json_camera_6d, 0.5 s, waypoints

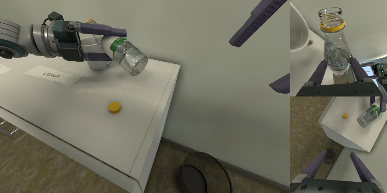R 144 -51 134, -26 57 78, -3 -81 58, 80. L -67 -139 296, 94 -9 32, 24 -50 -83, 62. Camera 231, 0 -68 -73
{"right": {"position": [0.144, -0.051, 0.134], "rotation": [-0.966, -0.127, -0.227, -0.031, -0.811, 0.584], "gripper": 0.080}, "left": {"position": [-0.067, -0.139, 0.296], "rotation": [-0.233, -0.863, 0.448, 0.237, -0.497, -0.835], "gripper": 0.062}}

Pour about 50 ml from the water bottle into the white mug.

{"right": {"position": [0.144, -0.052, 0.134], "rotation": [-0.966, -0.127, -0.227, -0.031, -0.811, 0.584], "gripper": 0.080}, "left": {"position": [-0.065, -0.146, 0.286], "rotation": [-0.263, -0.756, 0.599, 0.070, -0.634, -0.770], "gripper": 0.054}}
